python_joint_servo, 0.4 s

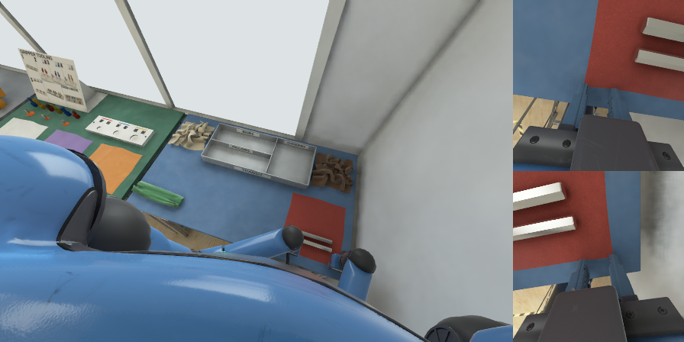R joints 16 -28 113 0 -85 -15, 250 -264 27, 0 0 -100, -2 -100 0, 32. L joints -56 -6 96 0 -90 55, 256 -51 27, 0 0 -100, -2 -100 0, 32. Torso joints 806. Base. Camera 95 20 896, 49 15 -86, 29 -96 0
right.servo_j([0.279, -0.488, 1.979, 0.000, -1.490, -0.259])
right.gripper.move(0.032)
left.servo_j([-0.983, -0.099, 1.676, 0.004, -1.575, 0.968])
left.gripper.move(0.032)
torso.move(0.806)
base.move(0.000, 0.000, 0.000)

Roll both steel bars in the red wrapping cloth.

right.servo_j([0.279, -0.481, 1.937, 0.000, -1.453, -0.259])
left.servo_j([-0.983, -0.096, 1.635, 0.004, -1.536, 0.968])
